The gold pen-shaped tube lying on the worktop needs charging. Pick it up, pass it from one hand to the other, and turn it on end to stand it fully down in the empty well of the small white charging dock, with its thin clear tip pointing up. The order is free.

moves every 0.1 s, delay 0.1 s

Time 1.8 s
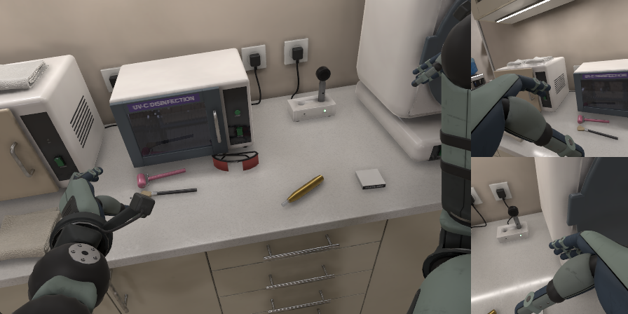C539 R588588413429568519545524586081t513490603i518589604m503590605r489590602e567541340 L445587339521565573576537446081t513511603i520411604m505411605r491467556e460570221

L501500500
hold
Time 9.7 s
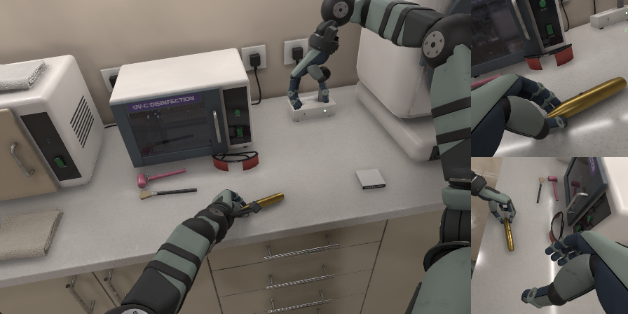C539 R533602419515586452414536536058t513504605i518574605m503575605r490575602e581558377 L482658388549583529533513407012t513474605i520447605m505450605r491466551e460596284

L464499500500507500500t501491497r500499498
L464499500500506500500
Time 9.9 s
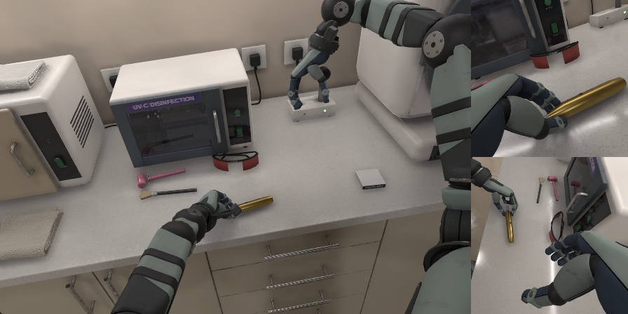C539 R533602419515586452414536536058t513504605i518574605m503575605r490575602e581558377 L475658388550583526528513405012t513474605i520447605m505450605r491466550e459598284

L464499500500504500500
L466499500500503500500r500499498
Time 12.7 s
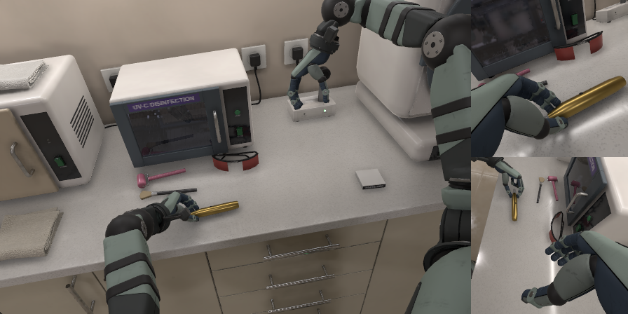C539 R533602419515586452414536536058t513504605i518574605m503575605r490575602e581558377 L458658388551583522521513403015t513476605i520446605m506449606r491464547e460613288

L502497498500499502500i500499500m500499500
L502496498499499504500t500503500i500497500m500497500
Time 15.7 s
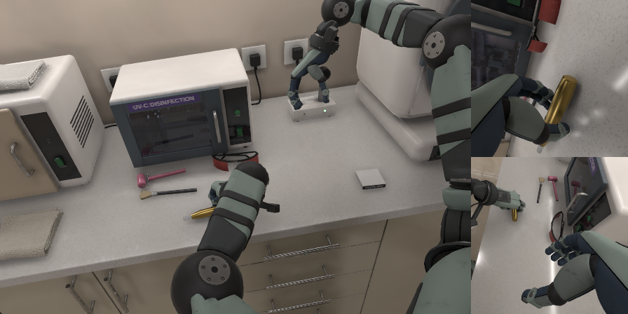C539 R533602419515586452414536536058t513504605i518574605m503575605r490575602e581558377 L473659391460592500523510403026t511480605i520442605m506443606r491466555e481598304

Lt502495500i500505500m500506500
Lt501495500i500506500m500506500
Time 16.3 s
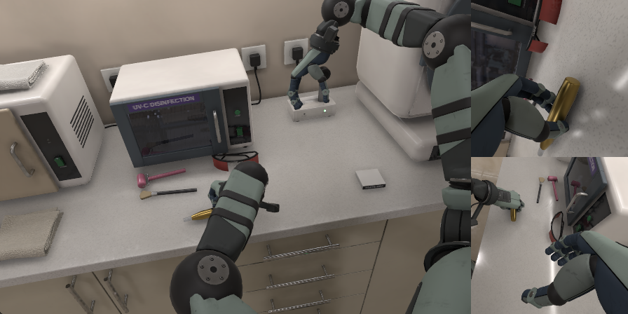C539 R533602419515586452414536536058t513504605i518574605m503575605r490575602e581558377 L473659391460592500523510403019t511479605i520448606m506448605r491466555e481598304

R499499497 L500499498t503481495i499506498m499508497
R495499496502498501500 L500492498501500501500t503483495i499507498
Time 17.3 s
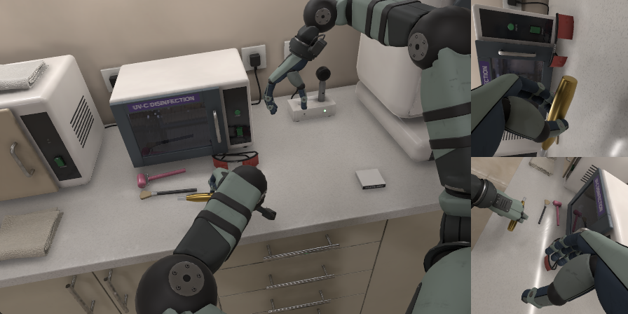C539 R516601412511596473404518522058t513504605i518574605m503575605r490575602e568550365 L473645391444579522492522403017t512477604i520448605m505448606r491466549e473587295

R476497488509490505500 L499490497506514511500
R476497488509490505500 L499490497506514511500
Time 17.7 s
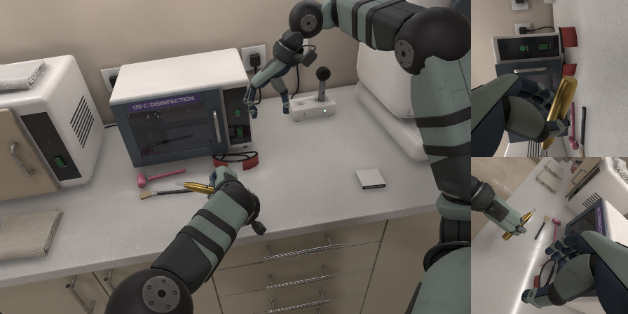C539 R505600408507599487401508509058t513504605i518574605m503575605r490575602e561549359 L472641391438567541469526409017t512477604i520448605m505448606r491465547e468584289

R478498490508490505500 L498491498507513512500
R478498489508490505500 L497490498507513512500
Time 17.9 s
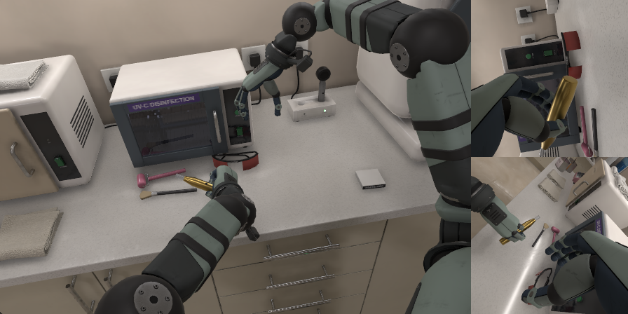C539 R501600406504600493400504502058t513504605i518574605m503575605r490575602e559549357 L471639391436559549458526413017t512477604i520448605m505448606r491465547e466583286

R477497489508489505500 L496489499507513512500e492500491
R478497489508489505500 L497490499506513512500
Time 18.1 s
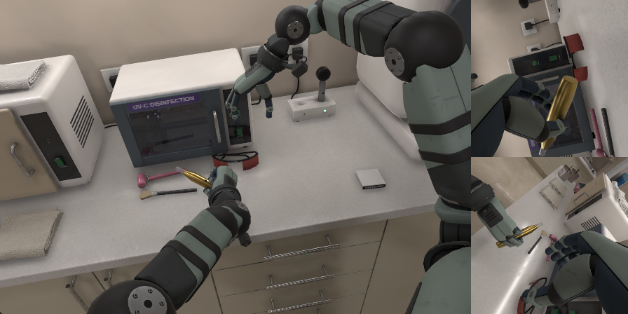C539 R496600404500600499400500494058t513504605i518574605m503575605r490575602e556549355 L471637392436551558447526419017t512477604i520448605m505448606r491465547e465582284

R478498489508489505500 L496490499507513512500
R479498489508490505500 L497489499507513512500r500499500
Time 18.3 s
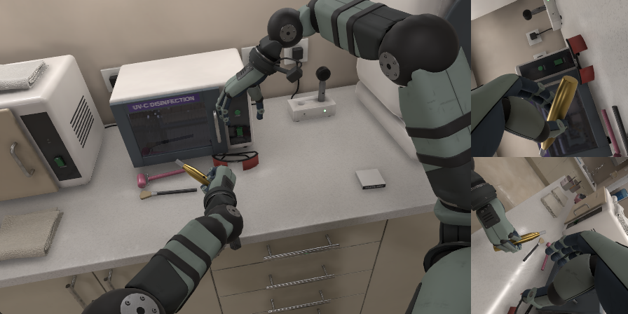C539 R491599402496600504401497486058t513504605i518574605m503575605r490575602e554549354 L470634392438543566437524426017t512477604i520448605m505448606r491465547e464582283

R479498490508489505500 L496489499507513512500
R480498490508489505500 L496490500507513512500t500489497
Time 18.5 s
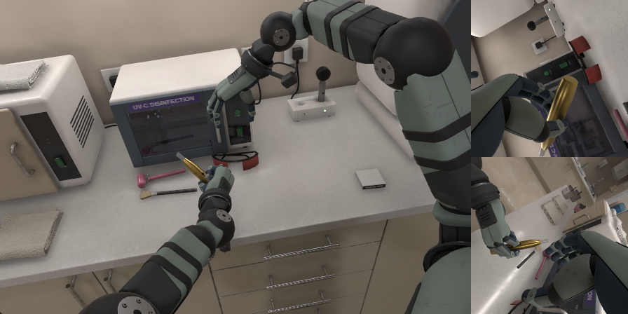C539 R485599400491599511403494476058t513504605i518574605m503575605r490575602e552549352 L469631392442531576426521435017t512477604i520448605m505448606r491464547e463582282

R480498490508489505500 L495490501507513513500
R479498490508489505500 L495490501507512513500
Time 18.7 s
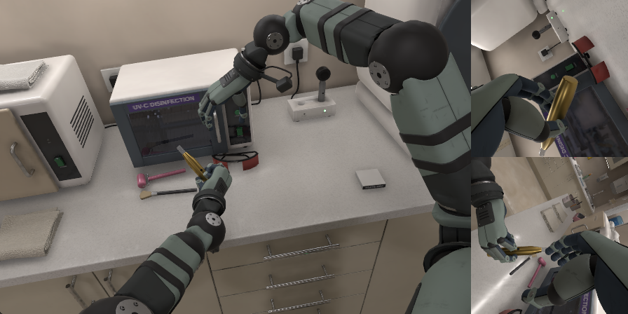C539 R482599398487598515405492469058t513504605i518574605m503575605r490575602e550550352 L468630393446525581421517442017t512477604i520448605m505448606r491464547e463583281

R479498490508489505500 L495489500507512513500
R480498490507489505500 L495489500507512513500
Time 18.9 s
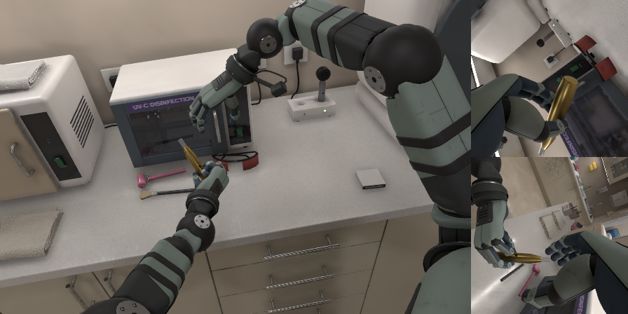C539 R477598397482597519408491461058t513504605i518574605m503575605r490575602e548551351 L467627393452516586414512450017t512477604i520448605m505448606r491464547e462584281

R481498490507489505500 L494489501506511513500e496510501
R485499492506491504500 L495491501505509510500
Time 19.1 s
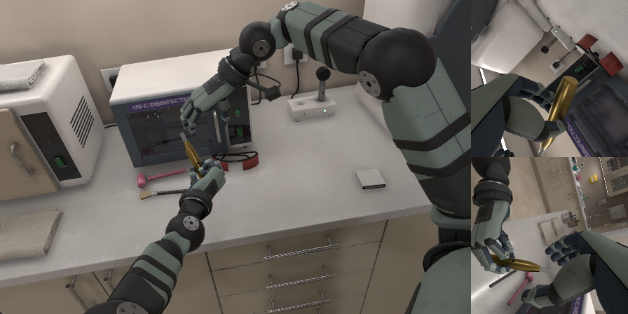C539 R471598394475594523413489451058t513504605i518574605m503575605r490575602e547552351 L466624394460505591409503460017t511477604i520448605m505448606r491464547e461585281

R490499494504494503500e499503505 L497493500504507507500
R495499496502497502500e501501505 L499496499502504504500
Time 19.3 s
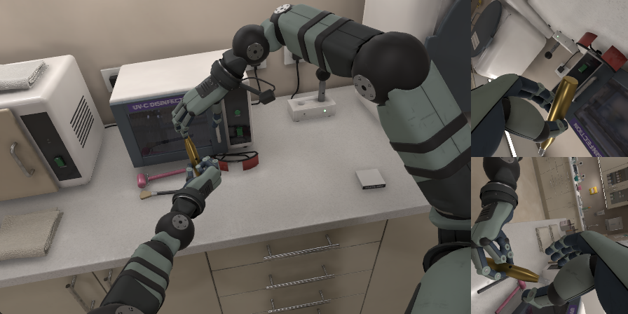C539 R469598393473593524416489448058t513504605i518574605m503575605r490575602e546552351 L465623394464501593407500464017t511477604i520448605m505448606r491464547e461586281

R500499498501499501500
L502499499t500487496i499506498m500507497
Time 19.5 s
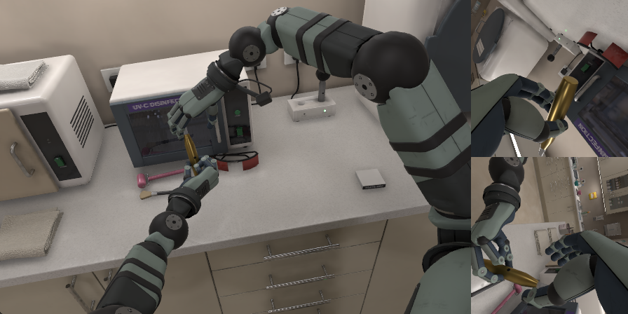C539 R468598393471592525417488446058t513504605i518574605m503575605r490575602e546552351 L465622394466500594406498466017t511477604i520448605m505448606r491464547e461586282

Lt500485496i499507498m500508497
Lt501484495
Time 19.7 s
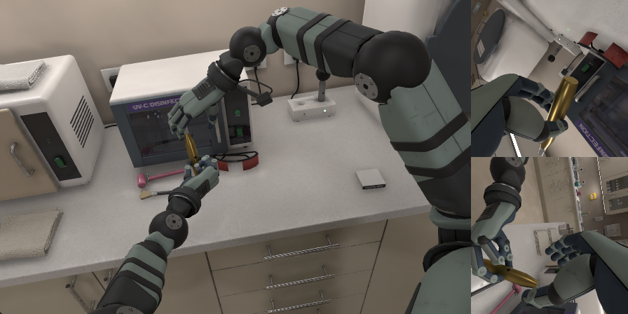C539 R468598393471592525417488446058t513504605i518574605m503575605r490575602e546552351 L465622394466500594406498466017t511477604i520448605m506448606r491464547e461586282

R500499499 Lm499509497
R498504501500500499500t500502500i500497500m500496500r500497500
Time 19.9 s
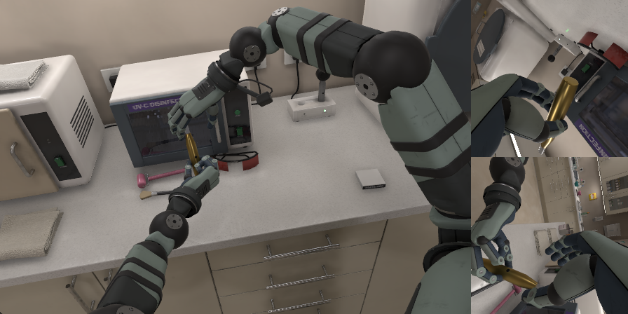C539 R468598393471592525417488446058t513504605i518574605m503575605r490575602e546552351 L465623394466500594406498466016t511477604i520448605m506447606r491464547e461586282

R495513504499499497500t500504500i500495500m500495500r500495500 Lm499509496
R492523506498499497500m500495500
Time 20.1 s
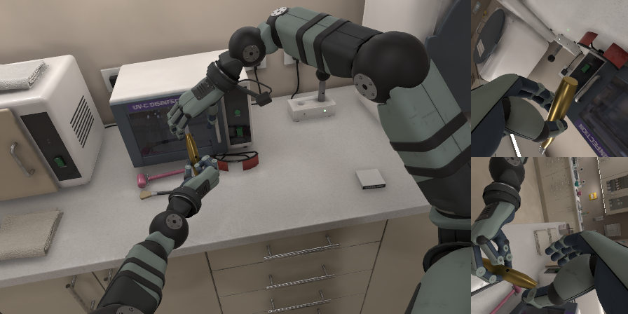C539 R467600394473593524417490445054t513505605i518572605m503572605r490573602e545554354 L465622394466500594406498466016t511477604i520448605m506448606r491464547e461586282

R490530508498499497500t500504500i500495500m500495500r500495500
R491528507t500504500i500495500m500495500r500495500
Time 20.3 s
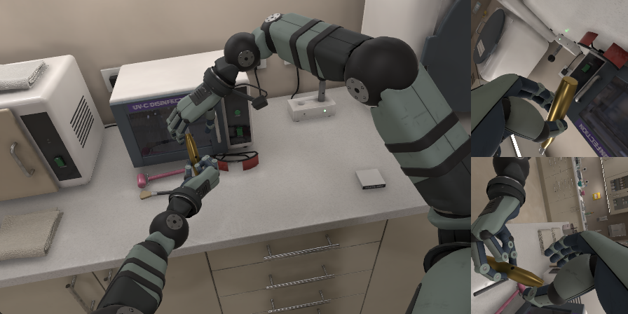C539 R465605395474594523417490445050t513507605i518570605m503570605r490571602e543557357 L465623394466500594406498466016t511477604i520448605m506448606r491464547e461587282

R495520504i500495500m500495500r500495500
R498510501t500504500i500495500m500495500r500495500
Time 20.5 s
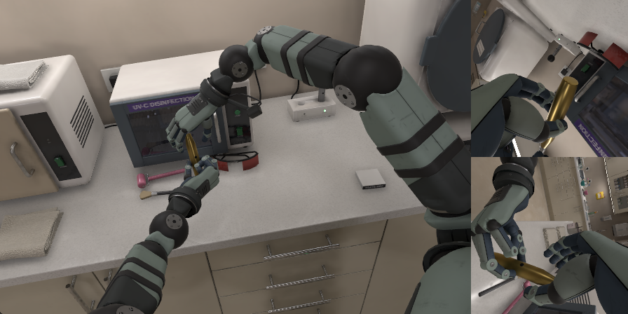C539 R463611397475594522417491445045t513509605i518567605m503567605r490568602e541560358 L465623395466500594406498466016t511477604i520448605m506448606r491464547e461586282

Rt500504500i500495500m500495500r500495500
R501500498t500504500i500495500m500495500r500495500
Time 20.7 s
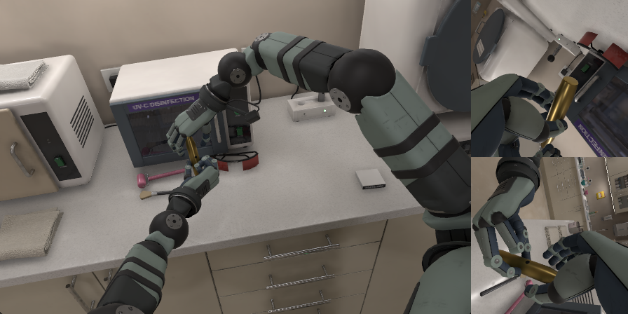C539 R463613397475594522417491445040t513511605i518564605m503564605r490565602e540560358 L465623394466500594406498466016t511477604i520448605m506448606r491464547e461586282

Rt500504500i500495500m500495500r500495500
Rt500505500i500495500m500495500r500495500
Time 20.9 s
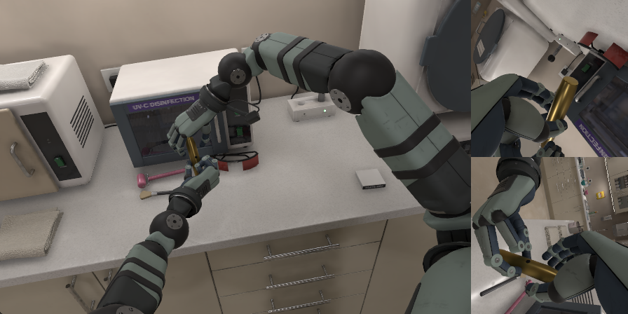C539 R463613397475594522417491445034t513514605i518560605m503560605r490561602e540560358 L465622394466500594406498466016t511477604i520448605m506448606r491464547e461586282

Rt500505500i500495500m500495500r500495500
Rt500505500i500495500m500495500r500495500
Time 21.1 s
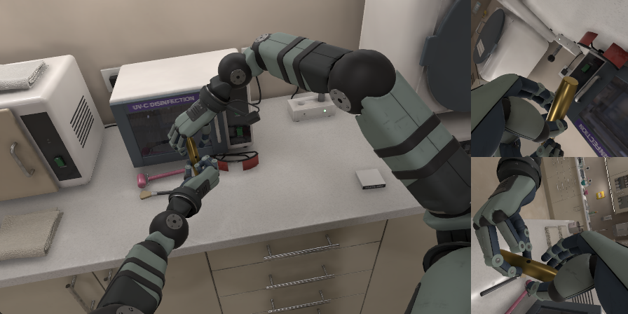C539 R463613397475594522417491445028t513517605i518557605m503557605r490558602e540560358 L465623394466500594406498466016t511477604i520448605m506448606r491464547e461586282

Rt500506500i500495500m500495500r500495500
Rt500506500i500495500m500495500r500495500
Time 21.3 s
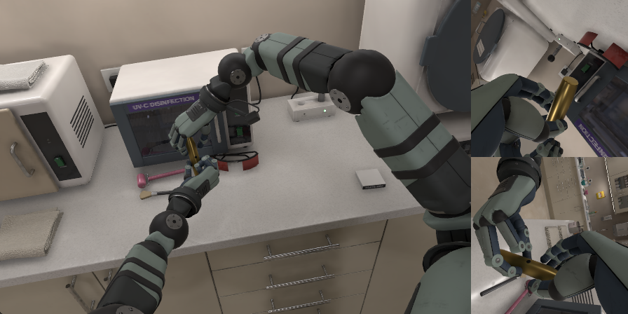C539 R463613397475594522417491445022t513520605i518555605m504554605r490555602e540560358 L465623394466500594406498466016t511477604i520448605m506448606r491464547e461586282

Rt500506500i500494500m500495500r500495500
Rt500501500i500499500m500497500r500495500
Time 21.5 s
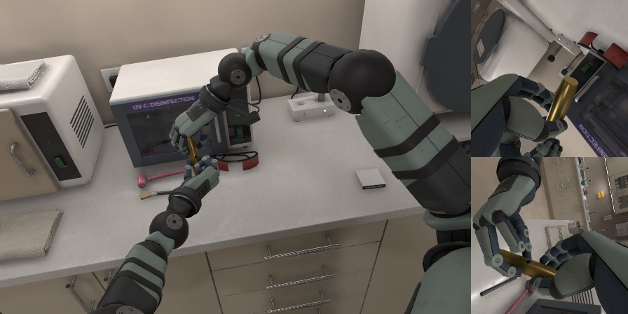C539 R463613397475594522417491445018t513522605i518553606m503552606r490552602e540560358 L465623394466500594406498466016t511477604i520448605m506448606r491464547e461586282

Rt500507498i500496499m500499499r500494500
Rt501514496i500493497m500497498r500496500
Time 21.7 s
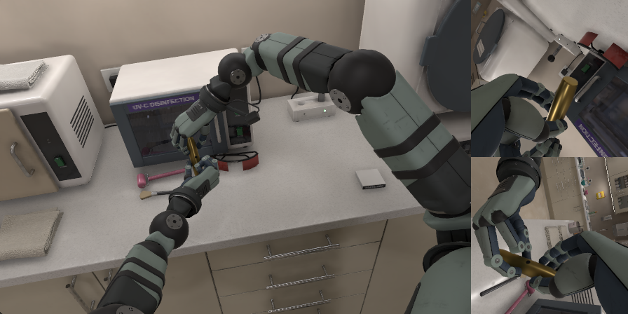C539 R463613397475594522417491445018t513521605i518553606m503552606r490549602e540560358 L465623394466500594406498466016t511477604i520448605m506447606r491464547e461586282

Rt501519493i499490496m500496497
Rt501517494 Lt503485496i499508497
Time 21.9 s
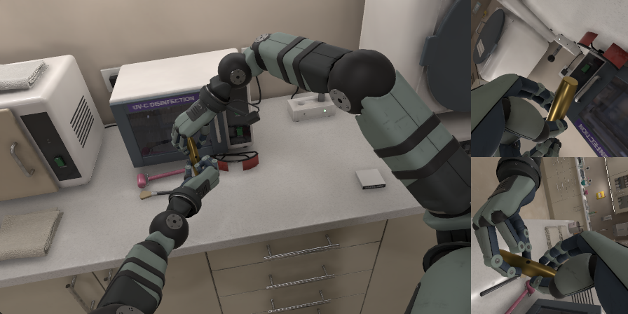C539 R463613397475594522417491445016t513524604i518552605m503552605r490547602e540560358 L465623394466500594406498466016t511477604i520448605m506448606r491464547e461586282

Rt500512497i499492498r500498500
Rm500494498
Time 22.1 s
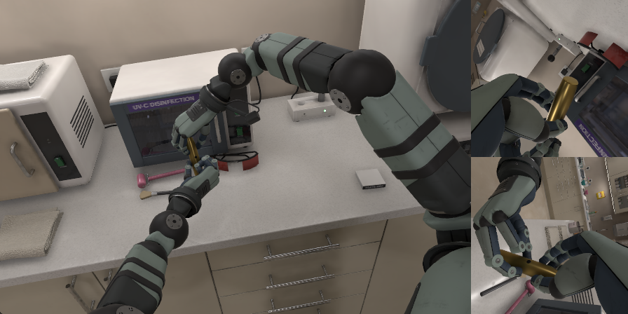C539 R463613397475594522417491445016t513524604i517553605m503553605r490547602e540560358 L465622394466500594406498466016t511477604i520448605m506448606r491464547e461586282

Ri500491497
Ri500491497
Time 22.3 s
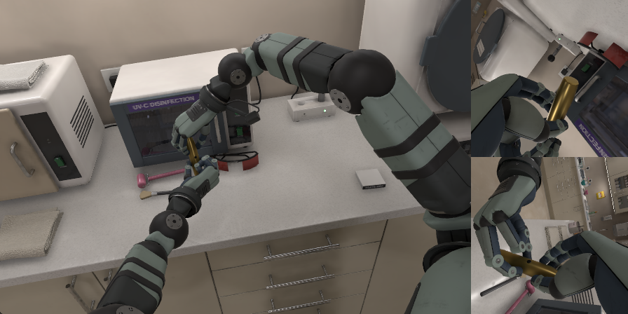C539 R463613397475594522417491445016t513524604i517553606m503552605r490546602e540560358 L465622394466500594406498466016t512477604i520449605m506448605r491464547e461586282

R502498499
hold
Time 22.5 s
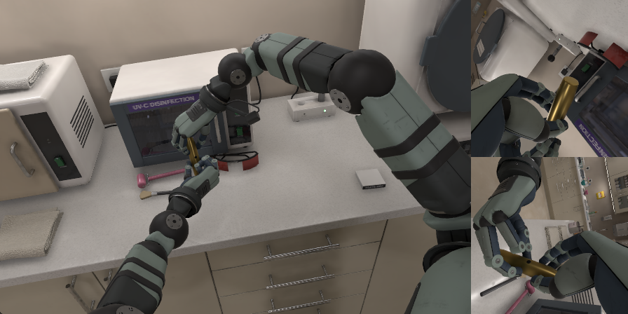C539 R463613397475594522417491445016t513523605i518552605m503552605r490545602e540560358 L465622394466500594406498466016t512477604i520449605m506448605r491464547e461586282

hold
hold
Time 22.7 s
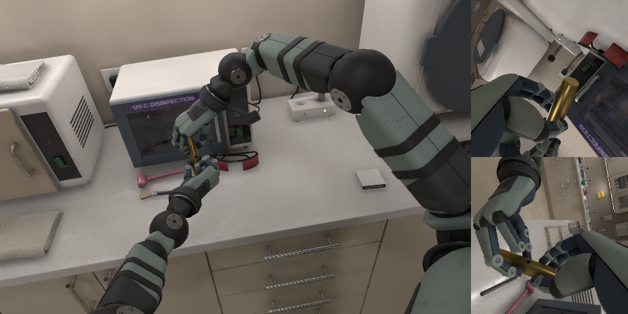C539 R463612397475594522417491445016t513523605i518552605m503552605r490545602e541560358 L465622395466500594406498466016t511477604i520449605m506448605r491464547e461586282

Lt501492498i499503499m499504498
L500499497t501500500i500501500m500501500
Lt500501500i500499500m500499500
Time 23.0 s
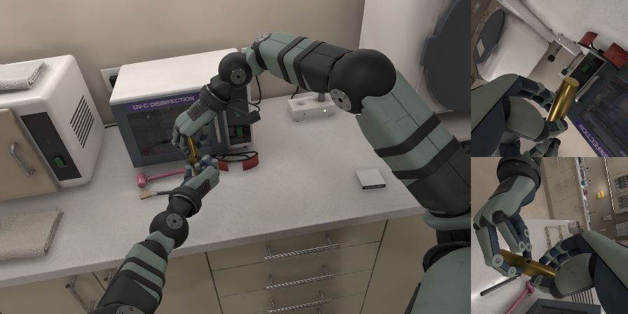C539 R463612397475594522417491445016t513523605i518552605m503552605r490545602e541560358 L465622394466500594406498466018t511478604i520448605m506447606r491464547e461586282

L501499497
L501499497t500501500i500499500m500499500
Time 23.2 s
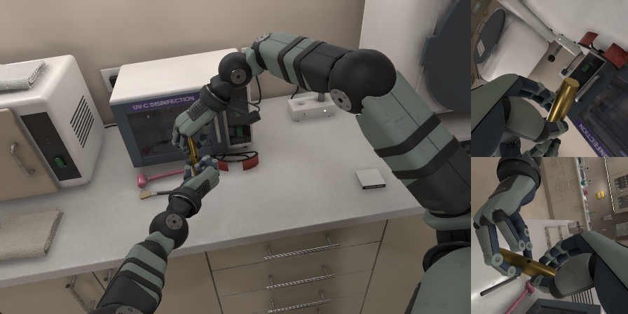C539 R463612397475594522417491445016t513523605i518552605m503552605r490545602e541560358 L465622394466500594406498466020t511479604i520447605m506446606r491464547e461586281

L502498496i500499500
L504494488t500505500i500495500m500495500
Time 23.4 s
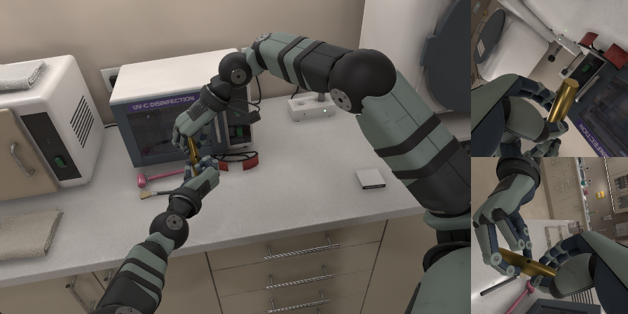C539 R463612397475594522417491445016t513523605i518552605m503552605r490545602e541560358 L465622394466500594406498466021t511479604i521446605m506445606r491464547e461586281

R502499499 L507490477t501507500i500489499m500490499r500501504
R507499503501503501500 L511484464t501510500i499487500m500488499r500502505
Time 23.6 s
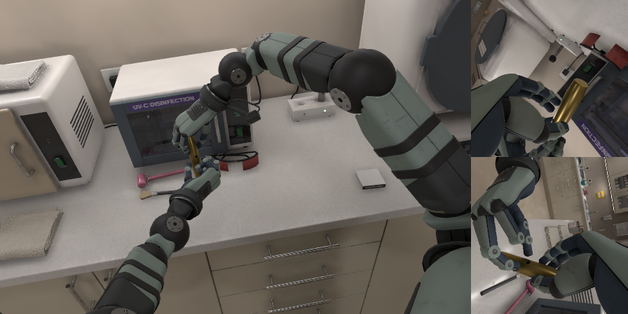C539 R463612398475594522417491445016t513523605i518552605m503552605r490545602e541560358 L467620389466500594406498466028t511482604i520442605m506442606r491464548e460582278

R514498509503508502500 L515481457m499491499r500502506
R523497517504512504500 L514483461t501504500r500501504
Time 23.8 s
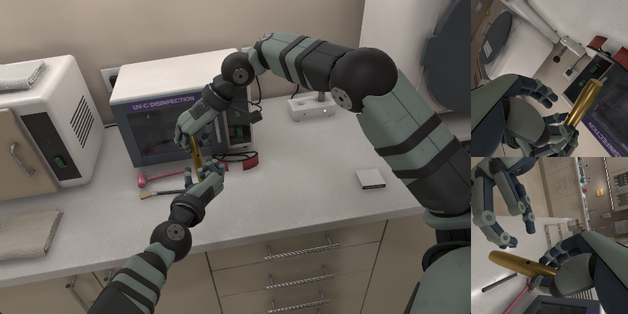C539 R467612401475593527413491451016t513523605i518552605m503552605r490545602e541558356 L471616379466500594406498466043t512489604i520433605m506434605r491466553e460575271

R530497524505516505500 L510488471r500501503
R534498530505518504500 L505494486
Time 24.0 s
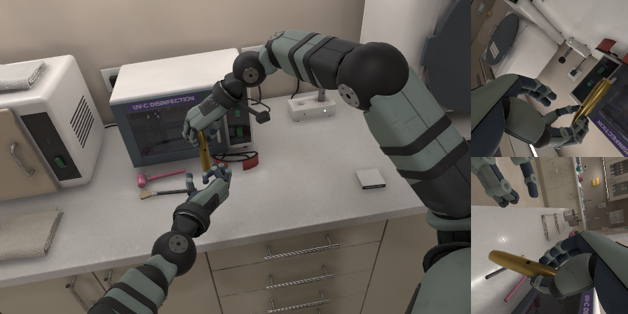C539 R474612407475591533408489462016t513523605i518552605m503552605r490545602e543555353 L473613373466499594406498466044t512489604i520433605m505433605r491466554e460572266

R535499533505518502500 L502498496
R536499534504518502500 Lr500500501
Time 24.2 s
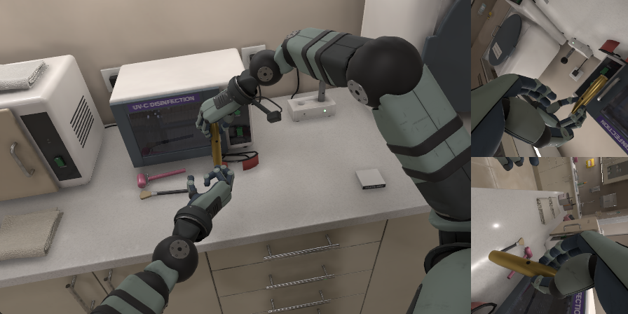C539 R481612415479590539404488474016t513523605i518552605m503552605r490545602e545553351 L473613373466500594406498466044t512489604i520433605m505433605r491467555e460571265

R537499535504519501500
R539499536504519501500
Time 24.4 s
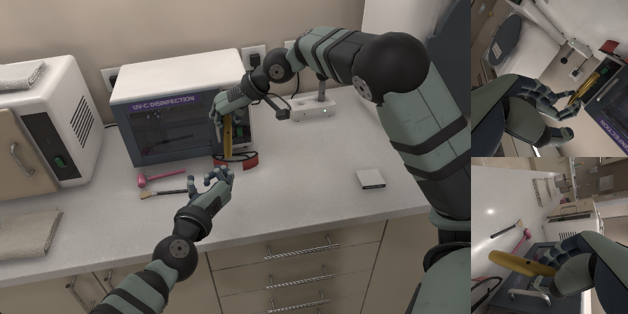C539 R489612424484588544401488488016t513523605i518552605m503552605r490545602e547551351 L473613374466500594406498466044t512489604i520433605m505433605r491467555e460571265

R538499536503517500500t500514496
R537499538503516500500
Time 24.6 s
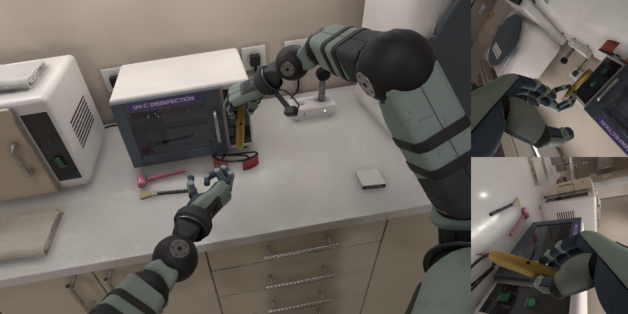C539 R495612430488588547401488497016t513523605i518552605m503552605r490545602e548551352 L473613373466500594406498466044t512489604i520433605m505433605r491466555e460571265

R537501539503516499500
R536502539503515499500
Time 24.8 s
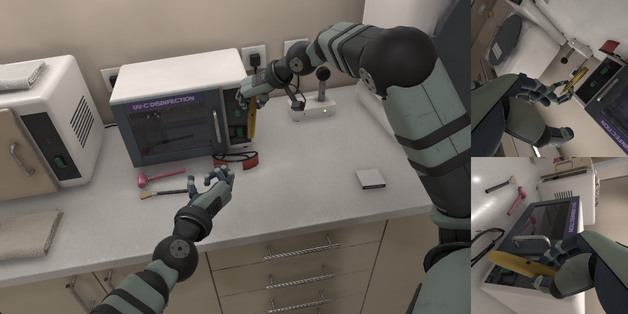C539 R504612442496586550401488511016t512523605i518552605m503552605r490545602e550552355 L473613373466500594406498466044t512489604i520433605m505433605r491466555e460571265

R536502539502514499500
R536502539502513498500t501516495i499490497
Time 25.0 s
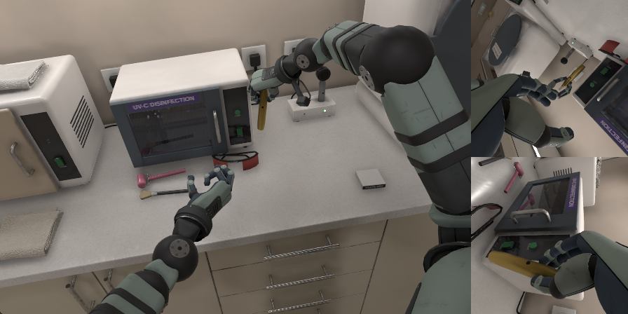C539 R510613449500586551403488519016t512523605i518552605m503552605r490545602e551553359 L473613373466500594406498466044t512489604i520433605m505433605r491466555e460571265

R535502540502512497500t502518495i499489497m501494498
R534502541502511497500
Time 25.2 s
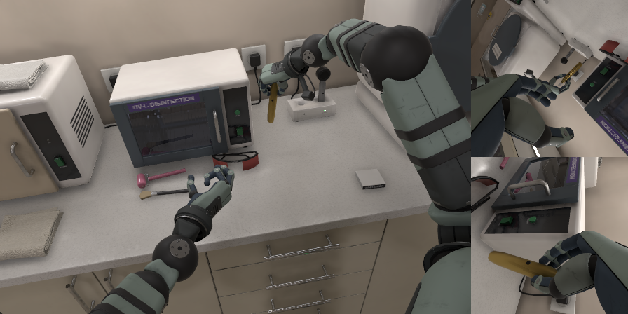C539 R519613460508585552405491530016t512524605i517552606m503552605r490545602e553555364 L473613373466500594406498466044t512489604i520433605m505433605r491466555e460571265

R533503541502509497500
R532504541502508496500i500489496
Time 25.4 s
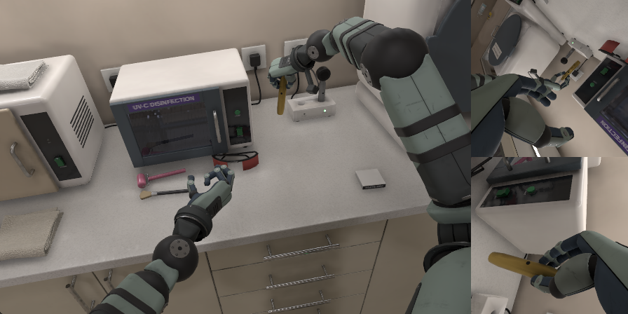C539 R526614470513584552407492535016t513524605i517552606m503552606r490545602e556559370 L473613374466500594406498466044t512489604i520433605m505433605r491466555e460571265

R532505542502507495500
R530505542502505495500
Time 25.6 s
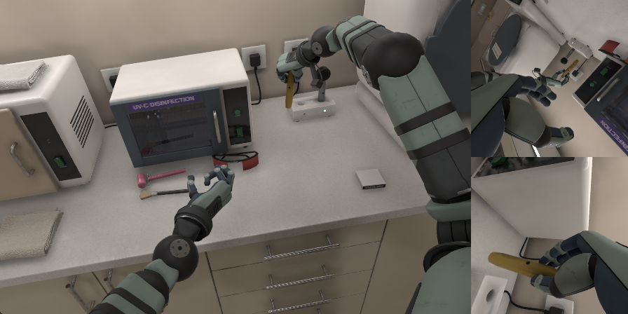C539 R531615477517583552408495539015t513524605i518552606m503552606r490545602e559564377 L473613374466500594406498466044t512489604i520433605m505433605r491466555e460571265

R528506541502504495500 L500499498
R523505533502503495500
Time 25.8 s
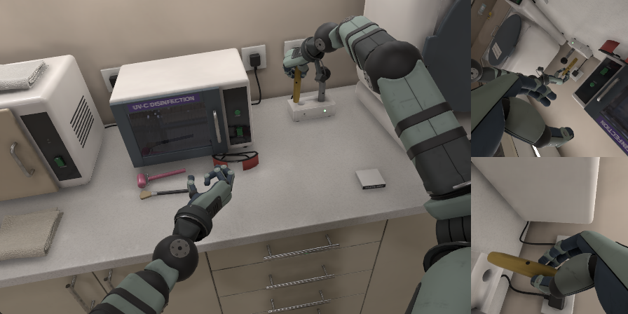C539 R538618489523582553410498543015t512524605i518552606m503552606r490545602e563572385 L473613374466500594406498466044t512489604i520433605m505433605r491466555e460571265

R517503523502502496500
R508499510
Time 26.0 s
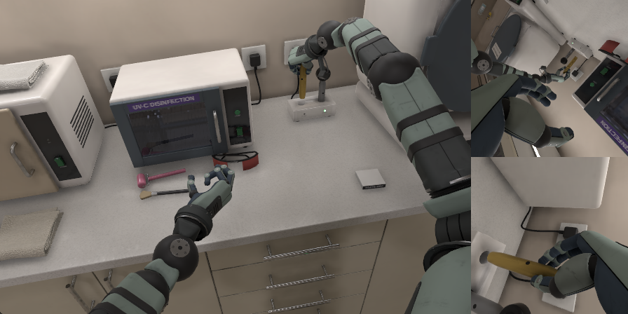C539 R541618493526581553410500544015t512524605i518552606m503552606r490545602e567578390 L473613374466500594406498466044t512489604i520433605m505433605r491466555e460571265

hold
hold
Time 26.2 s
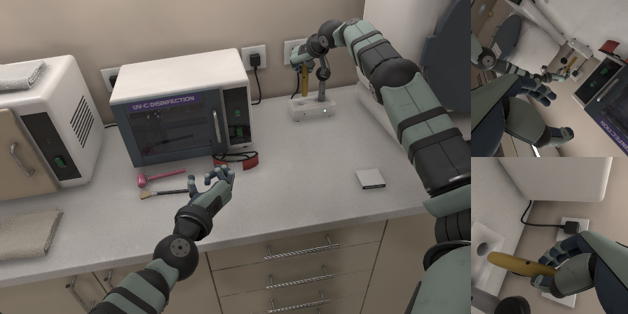C539 R542618494526581553410500544015t512524605i518552606m503552606r490545602e568580391 L473613374466500594406498466044t512489604i520433605m505433605r491466555e460571265

hold
R500499498
